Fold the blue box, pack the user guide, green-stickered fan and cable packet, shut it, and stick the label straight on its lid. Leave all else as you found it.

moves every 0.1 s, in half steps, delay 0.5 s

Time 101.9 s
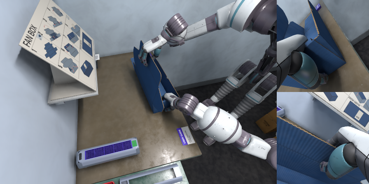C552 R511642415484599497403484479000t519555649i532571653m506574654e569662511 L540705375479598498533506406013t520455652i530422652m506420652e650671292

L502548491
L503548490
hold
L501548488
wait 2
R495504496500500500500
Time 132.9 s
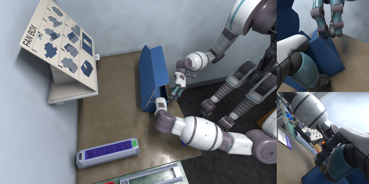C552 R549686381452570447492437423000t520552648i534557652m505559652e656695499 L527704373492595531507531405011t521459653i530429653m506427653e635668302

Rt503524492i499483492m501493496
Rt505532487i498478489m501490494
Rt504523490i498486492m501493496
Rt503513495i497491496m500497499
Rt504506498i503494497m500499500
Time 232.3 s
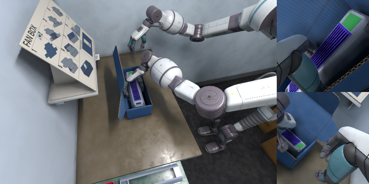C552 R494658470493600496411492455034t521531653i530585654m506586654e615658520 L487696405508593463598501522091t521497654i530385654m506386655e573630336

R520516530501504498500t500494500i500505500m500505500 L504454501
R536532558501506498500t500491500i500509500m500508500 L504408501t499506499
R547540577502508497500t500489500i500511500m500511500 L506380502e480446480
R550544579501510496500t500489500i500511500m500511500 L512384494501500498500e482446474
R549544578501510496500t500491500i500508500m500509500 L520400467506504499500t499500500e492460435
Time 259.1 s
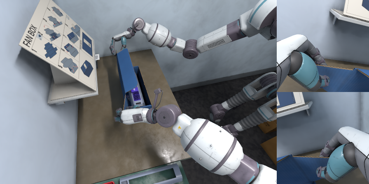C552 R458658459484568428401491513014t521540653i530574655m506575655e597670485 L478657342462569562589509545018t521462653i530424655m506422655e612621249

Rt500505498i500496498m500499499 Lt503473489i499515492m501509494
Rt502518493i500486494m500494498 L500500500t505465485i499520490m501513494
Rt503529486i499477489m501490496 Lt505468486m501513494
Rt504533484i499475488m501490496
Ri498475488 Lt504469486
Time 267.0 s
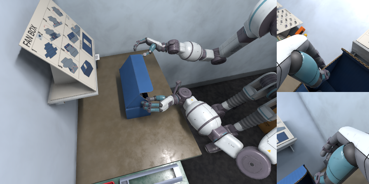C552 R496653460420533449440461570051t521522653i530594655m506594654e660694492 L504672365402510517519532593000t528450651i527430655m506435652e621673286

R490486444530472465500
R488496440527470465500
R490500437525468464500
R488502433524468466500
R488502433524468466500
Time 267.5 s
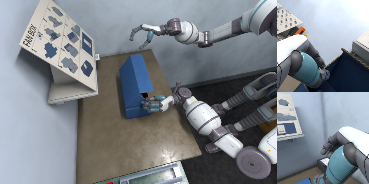C552 R494635458433565463428456554062t521517653i530599655m506599654e633671518 L504672365402510517519532593000t528450651i527430655m506435652e621673286

R487504432524468466500
R488502433526468467500 Lt498471485i502526488m500504498
R488504430526470467500
R489504429526470467500
R489504429524470466500
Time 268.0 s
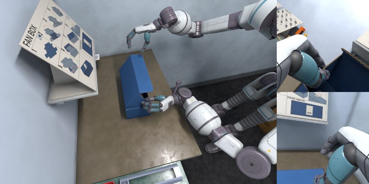C552 R493636441468590471406474521062t521517653i530599655m506599654e610651523 L504672365402510517519532593000t528450651i527430655m506435652e621673286

R492514435522472469500 Lm500503499
R493526444521476473500i500499500
R495542464513484483500t500499500i500501500m500501500
R496550482506492492500
R498556496500496500500t500499500
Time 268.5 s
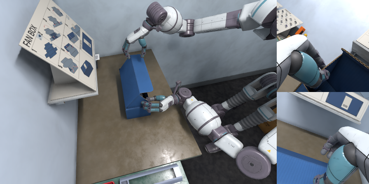C552 R492637427499599487400498494062t521517653i530599655m506599654e587641509 L504672365402510517519532593000t527450651i527430655m506435652e621673286

R498552499499494504500t500501500i500499500m500499500
R500538500497494513500t500502500m500499500e527520524
R501528498494496521500t501509500i500495500m500497500e534522534
R503518502492498530500t501519498i500489499m500495499
R503518502490500533500t502532494i500481497m500490498
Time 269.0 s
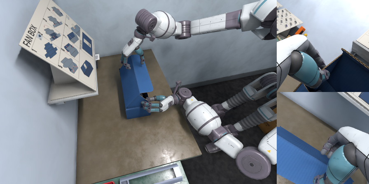C552 R491644415520598504405520478063t521516653i530599655m506600654e576636495 L504672365402510517519531593000t527450651i527430655m506436652e621673286

R502512501490500535500t503535491i500479495m500488497
R502516501492500534500t502519496i500487498m500494499
R502516501493500532500t500508499i500489498m500494500
R502516501491500531500t499497502i500494500m500498502
R500516500493498522500t499492502i500499500m500501501
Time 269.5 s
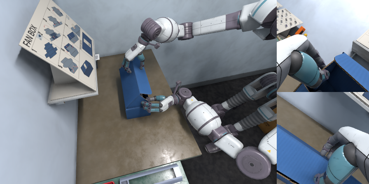C552 R491654415504600501404504473050t522524653i530593654m506596654e583642501 L504672365402510517519532593000t527450651i527430655m506435652e621673286

R499514502496498512500t499491502i500502501m500503501
Rt499493502
Rt500495501i500502501m500502501 Lt500470485i502527488m500502499
Rt500497501
Rt500497500i500501500 Lt499480492i502519493m500501500
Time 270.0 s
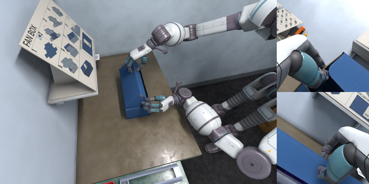C552 R491655415476597493407475474025t522539651i530584653m506585653e594650509 L504672365402510517519532593000t527450651i527430655m506435652e621673286

R497506500t500499500i500501500m500501500 Lt499495498i500504498
Rt500499500 Lt499500500i498500500m500499500
Ri500501500 Lt499500500i498500500
Lt499501500i499500500m500498500
Li500500499m500498500
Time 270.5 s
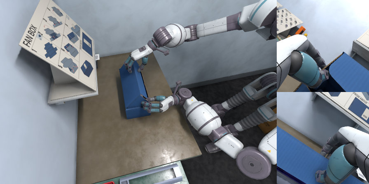C552 R491656415474596492408472474038t521529653i530588654m506589654e597652511 L504673365402510517519532593000t527450651i528430655m506436652e621673286

Rt500496501i500503500m500502500 Lt499503499i499497499m500496500
Rt500493501i500505500m500504500 Lt497510500i501492499m500490501
Rt500492501 Lt495511501i501491499m500489502
Lt496508502i503495500
Rt500497500 Lt497503501i502499500m500496501
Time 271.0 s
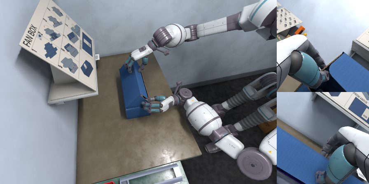C552 R491656415474596492408472474041t521528653i530589654m506590654e597652511 L505673365402511518520532593001t528452652i527428655m506435652e621673285

R500500500500500500500 Li502502501m500498501
Lt499500500
Rt500501500
R497504500t500502500
Rt500503500
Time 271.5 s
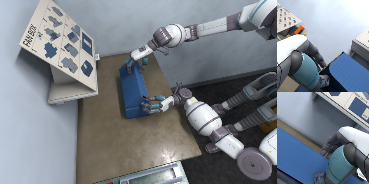C552 R491656415474596492408472474053t521520654i530594654m506594654e597652511 L505673365402511519521532592022t523463653i529419654m505423654e621673285

R497504500499502502500 L499500502500498500500
R494508501499502504500t500504500 L497500500501496498500
R494510501500504507500 L496500502501494498500
Rt501504499
Rt501504499
hold
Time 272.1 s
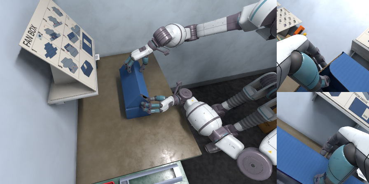C552 R491656415474596492407473474054t521519653i530594654m506594654e597651511 L505673365402511518521532592022t522463653i530421655m505421654e621673285

Rt501504500 L511498496t499502500i500498500m500497500
L530490490
L548484484e523500470
L555482482e526498467
R502508501498500506500t500500501i500497500m500498500 L545482481495504496500e523488457
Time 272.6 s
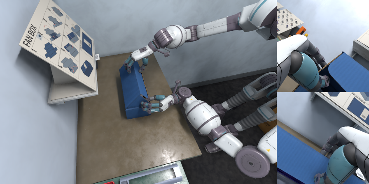C552 R490657415471595492408470475052t521521653i530594654m506594654e598653511 L504672365402511516518531593022t522463653i530421655m505421654e621674287

R509520505494502521500t500506500i499496500 L523484483481516488500e516466437
R518532506493502532500 L505484481471524482500e508444418
R522538507491502538500 L500484480466528479500e504432412
R522536507490500535500t500502500 L499484482466530476500
R521540506492500534500 L498486483464530475500
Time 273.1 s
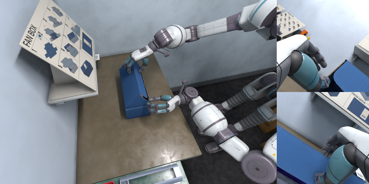C552 R490657415471595492408470475051t521523653i530594654m506594654e598653511 L513670363402511516518531593026t521466653i530419655m505418655e625674282

R518540506492500530500 L496484482466530476500
R518540506493500525500 L496484482466530476500e499414429
R514536505497500518500 L496484482466530476500e497408435
R512536504498498509500 L498484483466530476500e497408442
R508526503i500497499 L497484485464530475500e496408449
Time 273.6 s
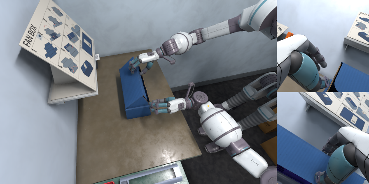C552 R495663416447584486419445479045t521526653i529592655m506592654e614662515 L516666358411534530544548576026t521466653i530419655m505418655e627661264

R503518502 L497484485464530475500e491408455
L495484486466530476500e489408461
Ri500497500 L497486485467530474500
L495484486465530473500
L495484486464530475500
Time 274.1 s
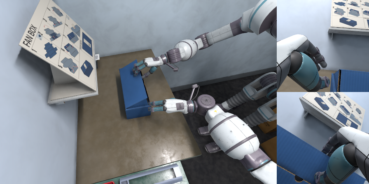C552 R499670417435574482429433480047t522525653i529592655m506592654e629672514 L517664354429561535570555546026t521466653i530419655m505418655e627640247

L494486488466530476500
L494486488466528476500e472408496
L494486488464528475500e466406504
L496486489464528475500e464408510
L497490490471524478500
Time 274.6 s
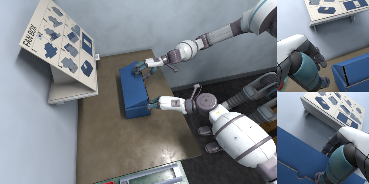C552 R499671417435574482429433481048t522524653i529592654m506592654e631673514 L517661350453584528588546510026t521466653i530419655m505418655e625618239

L498492496485514486500
hold
Rt499504499i501498500
hold
hold
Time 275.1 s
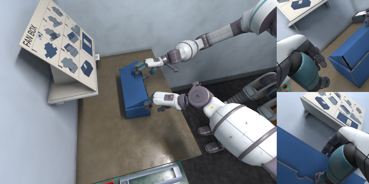C552 R499671417435574482429433481048t522524653i529592655m506592654e631673514 L517658346476597509594526476026t521466653i530419655m505418655e618597239

hold
L497502500
L497504500
hold
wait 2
R503504500502504494500t499502500i500499500
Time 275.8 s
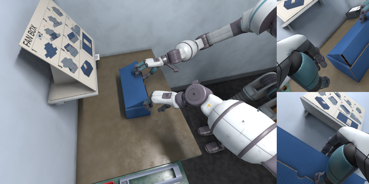C552 R499671417435574482429433481048t522523653i530592655m506592654e631673514 L517658346480598506594521472026t521466653i530419655m505418655e615591240

R508504499503506487500t500501500i500499500
R511504499503506482500t500499500i500500499m500501500
R512504497505506481500i500500499e474482508
R514504498505506481500t500498500i500500499e474486505
R517506498505506481500t500498500i500499500m500499499e476488502
R518512499505504481500t500495500i500502500m500502499
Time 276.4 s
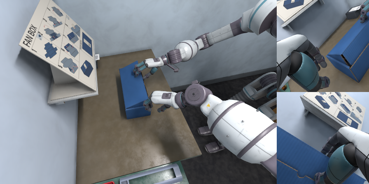C552 R500672417437576483427435481049t521523653i530593655m506593655e631673514 L517658346480598506594521472026t521466653i530419655m505418655e615592240

R516516499505504481500t500495500i500504501m500503499
R513526503504502478500i500503500
R509526502504502475500i499502500
R506524502504500475500t500499500m501498500
R503522500504500475500i499499500
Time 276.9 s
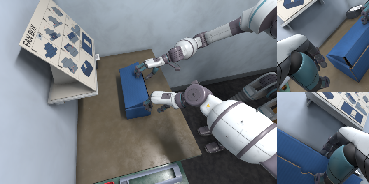C552 R504673417448585489417447483055t521522653i530596654m505597655e625670515 L517658346480598506594521472026t521466653i530419655m505418655e615592240

R502518501503500480500i500499500m501496500
R500516500503500482500i500498500
R500512500m500495500
Rm500495500
Rm500495500
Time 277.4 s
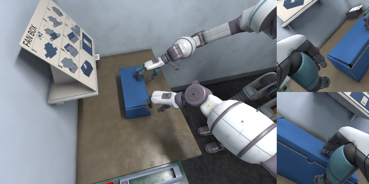C552 R507679418465593493408464483064t521517653i529601655m506603654e620667514 L517658346480598506594521472026t521466653i530419655m505418655e615592240

Rm500494500
hold
Rm500493500
hold
R501482506t500503500i500497500m500495500
R501438511t500507500i500493500m500493500e476472514
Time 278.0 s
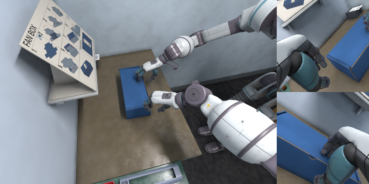C552 R507681418473596495406473482063t521517653i529599655m506602654e616666513 L517658346480598506594521472026t521466653i530419655m505418655e615592240

R484412531t500510500i500490500m500492500
R458424551t500510500i500490500m500495500
R433456570t500503500i500495500m500495500
R417480578498502499500t500502500i500497500m500495500
R412496581t500498500m500499500
R411500580t501508499i500493499m500498499
R412500578t500501500i501499500m500498500
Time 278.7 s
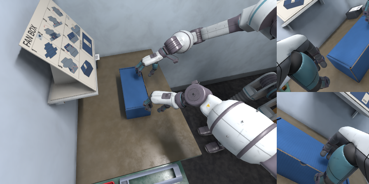C552 R506669422474596495405473482047t521524653i529591655m506593655e613661516 L517658346480598506594521472026t521466653i530419655m505418655e615592240

R413500580t500501500i500499500m500499500e480472507
R413500580t500510498i500495499m500495499e478472503
R412500581500502503500t499500500i500502500m500499500e474474498
R412500578t500499500
R413502580
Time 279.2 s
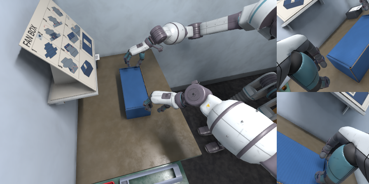C552 R485666441475597495405475483036t522530653i529584654m506588654e608653520 L517658346480598506594521472026t521466653i530419655m505418655e615592240

R413502580
R412502581
R412502578502502501500
R412502578
R412502578500502503500
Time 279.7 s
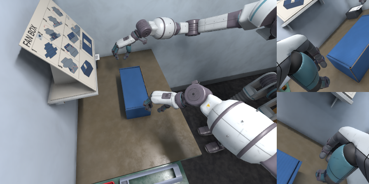C552 R462666461475597495405474483034t521531653i530585654m506586654e601646520 L517658346480598506594521472026t521466653i530419655m505418655e615592240

R412502578500502503500
R432502562
R466500532
hold
R500498500
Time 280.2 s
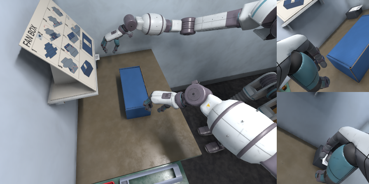C552 R440666481475597495405475484036t521530653i530586654m506586654e589639513 L517658346480598506594521472026t521466653i530419655m505418655e615592240

hold
hold
R498502499e499514489 L498502499
Re495526474
Re494534462
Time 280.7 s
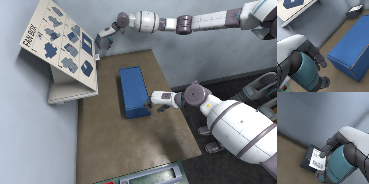C552 R428666491475597495405474484036t521530653i530586654m506586654e579632505 L517658346480598506594521472026t521466653i530419655m505418655e615592240

Re493532460
Re492532458
R500502500e491528455
Re491526453
Re489522451
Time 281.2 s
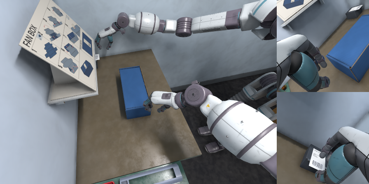C552 R428666491474596495405474484036t522530653i530586654m506586654e579635503 L517658346480598506594521472026t521466653i530419655m505418655e615592240

Re488522450
R500502500e487518447
R500502500e486514449
Re490508467
hold
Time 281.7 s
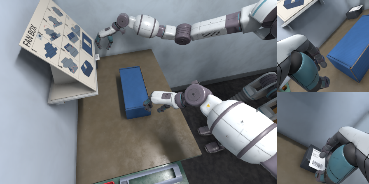C552 R428666491474596495405473484036t522530653i530586654m506586654e577643492 L517658346480598506594521472026t521466653i530419655m505418655e615592240

hold
hold
R500500500
hold
R500500500 L502500501
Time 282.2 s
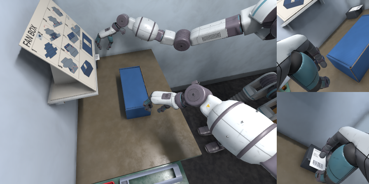C552 R428666491474596495405474484036t522530653i530586654m506586654e574647480 L517658346480598506594521472026t521466653i530419655m505418655e615592240

R506500502 L506500502 B502500500
R512500504 L509500505 B505501500
R515502507 L514500505 B508502500
R517504508 L517502508 B510502501
R521502509 L521502509 B513502501
R527500511 L525500510e504496498 B514503501
R530500513 L529500512 B515503501
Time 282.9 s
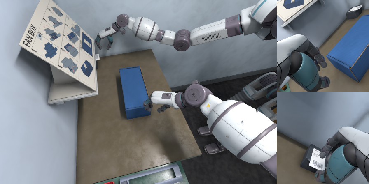C552 R429666491474596495405474484036t522530653i530586654m506586654e574647480 L517658346480598506594521472026t521466653i530419655m505418655e615592239

R530500513500502500500 L529500512 B515503501
R531502512 L530502510 B516503501
R529502512 L527500511 B515503500
R526500512 L525502510 B514503501
R524500511 L524500511 B512502501
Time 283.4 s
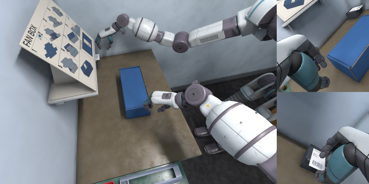C552 R428666491474596496405473484036t522530653i530586654m506586654e573652481 L517658346480598506594521472026t521466653i530419655m505418655e611593237

R521500509 L521500509 B510502501
R515498507 L515498507 B508502500
R510500503 L509500505 B505501500
R504500501 L504500501
hold
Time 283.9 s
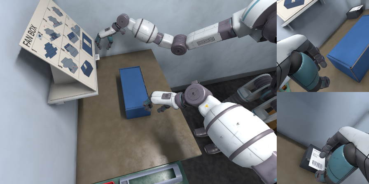C552 R428666491474596496405473485036t522530653i530586654m506586654e572657481 L517658346480598506594521472026t521466653i530419655m505418655e606593233

hold
hold
hold
hold
R500516503499500514500
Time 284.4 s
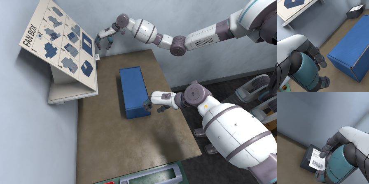C552 R428666490474596496405474484036t522530653i530586654m506586654e571659481 L516658346480598506594521473026t521466653i530419655m505418655e603594232

R504530505495500529500
R507544508495500536500
R504540508494500538500
R502542507495500539500
R502546507495500539500
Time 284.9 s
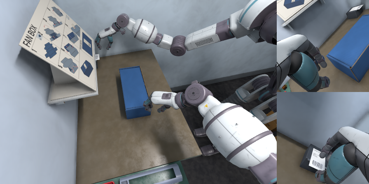C552 R428666491474596496405473484036t522530653i530586654m506586654e571659482 L517658346480598506594521473026t521466653i530419655m505418655e603594232

R502546507495500539500
R501544508494500538500
R501544508494500538500
R499544512495502536500
R486548512494502531500
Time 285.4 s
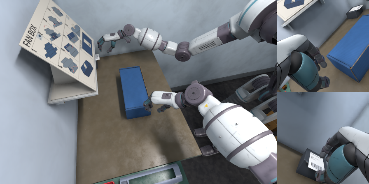C552 R428674492448585491416447486036t522530653i530586654m506586654e583672479 L517658346480598506594521473026t521466653i530419655m505418655e603594232

R469546511496502525500
R458536505498502516500
R454526500
R457510497
R461502495
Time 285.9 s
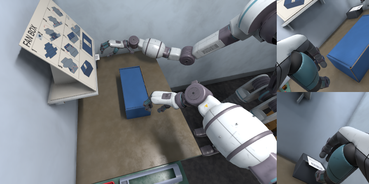C552 R427684494424563487438423489036t522530653i530586654m506586654e591680476 L517658346480598506594521473026t521466653i530419655m505418655e603594232

R465500493
R468500493
R478500493500500500500
R490500497
hold
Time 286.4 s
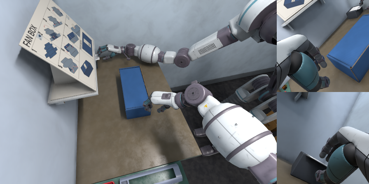C552 R418691495416553486448415492036t522530653i530586654m506586654e578673466 L517658346480598506594521473026t521466653i530419655m505418655e603594232

Rm500499500
Rt500503500i500496500m500496500
Rm500495500
Rt500503500i500496500m500495500
Rt500503500i500496500m500495500
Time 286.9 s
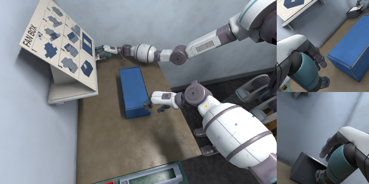C552 R410691493416553486448415492036t522530653i530586654m506586654e571667465 L517658346480598506594521473026t521466653i530419655m505418655e603594232

Ri500496500m500495500
Rt500503500i500496500m500495500
Rt500503500i500496500m500495500
Ri500496500m500495500
Rt500503500i500496500m500495500
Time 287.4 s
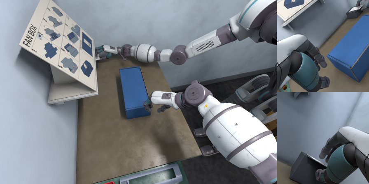C552 R410691493416553487448415492029t522533653i530583654m506581654e571667465 L517658346480598506594521473026t521466653i530419655m505418655e603594232

Rt499503500i500495500m500495500
Rt499503500i500495500m500499500
Rt500503500i500495500m500500499
Rt500504500i500495500m500501499
Ri500499500
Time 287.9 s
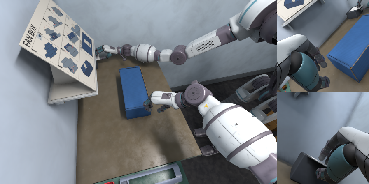C552 R410691493416553487448415492019t522536653i530577654m506574654e571667465 L517658346480598506594521473026t521466653i530419655m505418655e603594232

Rt500504500i500500499
Rt500504500i500501499
hold
Rt500504500
Ri500501500
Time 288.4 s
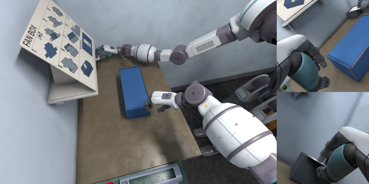C552 R410691493416553487448415492010t521541653i530571655m506572654e571667465 L517658346480598506594521473026t521466653i530419655m505418655e603594232

Rt500503500
Rt500499500
Rt501509497i500492498m500497499
Rt502522491i499484494m500492497
Rt504534484i499477490m501488494
Rt504529486m501488494
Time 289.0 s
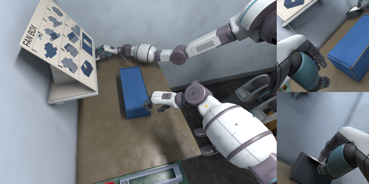C552 R410691493416553487448415492005t522547653i530573654m506573654e571667465 L517658346480598506594521473026t521466653i530419655m505418655e603594232

Rt504526487i500478490m501487494
Rt504525488
hold
Ri499478490
hold
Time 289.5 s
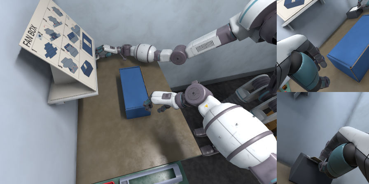C552 R410690493416552486448415492000t522554651i529571654m506572654e571667465 L517658346480598506594521473026t521466653i530419655m505418655e603594232

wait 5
R504500501
R504490501
R506476502
R509462502
R509450502
